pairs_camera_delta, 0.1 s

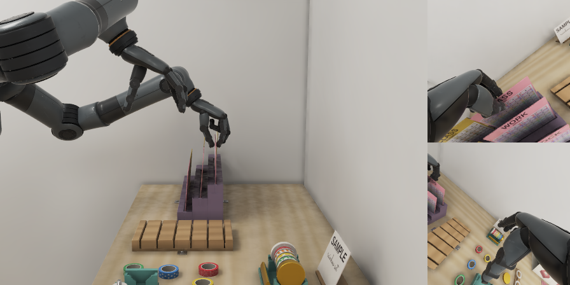R -131 -81 1133, 0 98 18, 100 -2 8, 96, tips 17 -13 122, 29 106 123, 6 107 125, -18 107 121. L 3 -1 1539, 6 99 16, -100 6 3, 4, tips 17 -38 124, 24 -58 124, 6 -58 124, -13 -42 57. Camera 502, 0 -98 -18

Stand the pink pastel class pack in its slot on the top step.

R: position x=+0 y=+0 z=+0 | L: position x=-3 y=-24 z=-6 grip=+26 thumb thumb_x=+0 thumb_y=+16 thumb_z=+0 index index_x=+2 index_y=-14 index_z=+0 middle middle_x=+0 middle_y=-15 middle_z=+0 ring ring_x=+0 ring_y=+1 ring_z=+4
